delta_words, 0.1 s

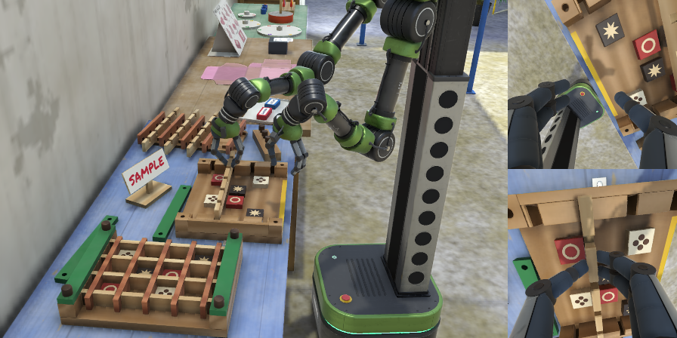R -72 813 1579, 10 99 -4, 99 -11 -10, 6, tips 0 -12 144, 12 11 146, -12 11 146. L 95 744 1428, -3 100 -2, -79 -1 61, 59, tips 0 39 146, 12 -38 147, -12 -38 147. Base. Camera 914, 0 47 88, 100 -1 0

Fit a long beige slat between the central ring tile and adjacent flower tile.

R down 5 near 1 tipnear 2 cw 1 close 6t500526486i500476488m500473484 L right 0 open 1t500500500i500499500m500499500 B500500500
